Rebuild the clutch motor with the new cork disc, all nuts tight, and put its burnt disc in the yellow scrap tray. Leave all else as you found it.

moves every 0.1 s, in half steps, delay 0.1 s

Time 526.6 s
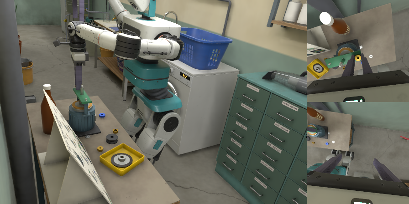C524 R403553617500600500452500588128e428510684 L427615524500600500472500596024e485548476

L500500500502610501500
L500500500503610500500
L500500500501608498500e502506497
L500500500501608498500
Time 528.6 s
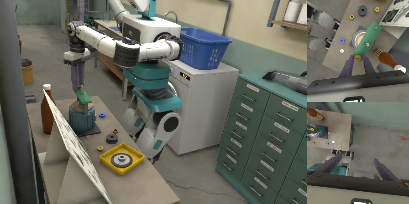C524 R403553617500600500452500588128e428510683 L427615524500600500461500408033e484555475

hold
hold
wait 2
L502500501500454500500
L502500501500408500500
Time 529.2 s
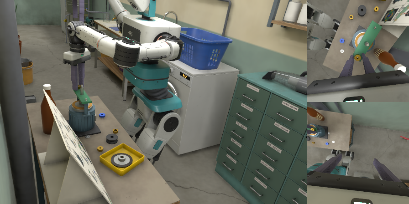C524 R403553617500600500452500588128e428510683 L427615524500600500466500406033e484555475

L500500500500394500500e499494502
L500500500500392500500
L500500500500390500500
L500500500500390500500e498488503
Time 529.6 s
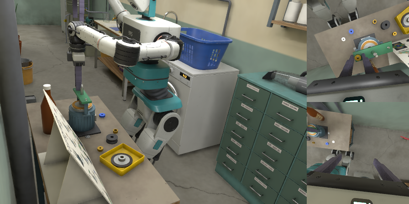C524 R403553617500600500452500588128e428510683 L428615524500600500544500410033e484554475

L500500500498390499500
L500500500500390500500
L500500500500392500500
L500500500500392500500e503490500
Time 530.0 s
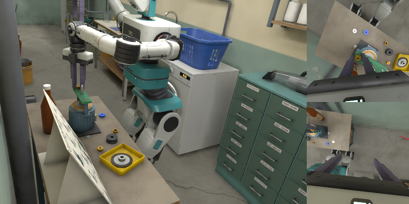C524 R403553617500600500452500588128e428510684 L428615524500600500598500483033e485553475

L500500500500390500500
L500500500500390500500
L500500500500390500500
L500500500500390500500e498490503
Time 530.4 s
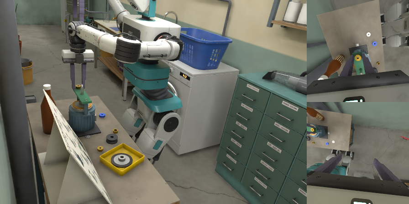C524 R403553617500600500452500588128e428510683 L428615524499600500579500562033e485551475

L500500500501392498500
L500500500501392498500
L500500500500390500500e502488501
L500500500500390500500
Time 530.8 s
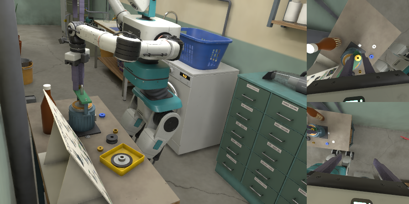C524 R403553616500600500452500588128e428510683 L427615524500600500508500600033e485549476

L500500500500390500500
L500500500500390500500e502488501
L500500500500392500500
L500498500500392500500
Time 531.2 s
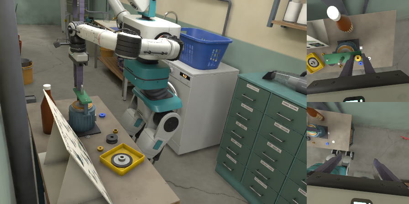C524 R403553617500600500452500588128e428510683 L428615524500600500431500573033e485547476

L500500500500390500500
L500500500500390500500e500486503
L500500500500390500500
L500500500500396500467
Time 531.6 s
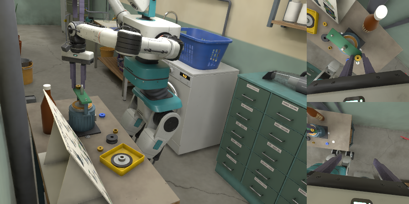C524 R403553617500600500452500588128e428510683 L427615524500600500400500508033e485545476

L500500500500426500500
L500500500500458500500
L500500500500482500500e502492501
hold
